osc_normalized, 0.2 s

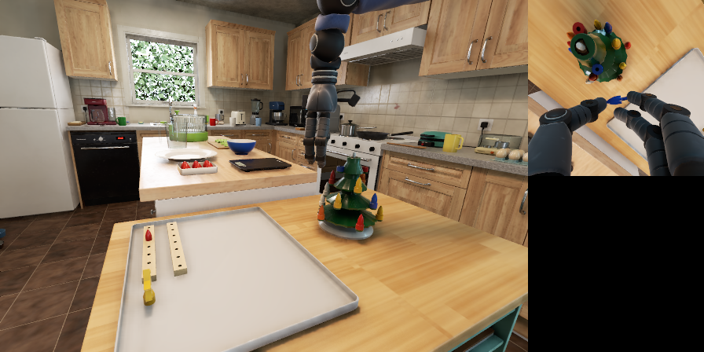R 725 -274 204, 0 -1 -100, -39 92 -1, 21, tips 0 -27 176, 15 27 178, -15 7 177. Base. Camera 370 261 318, 69 -67 -26, -69 -72 3

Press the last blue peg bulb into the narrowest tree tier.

[0.043, 0.249, -0.105, -0.003, 0.005, 0.225, 0.92, 0.000, 0.000, 0.000, 0.000, 0.000, 0.000, 0.000, 0.000, 0.000, 0.000, 0.000, 0.000]
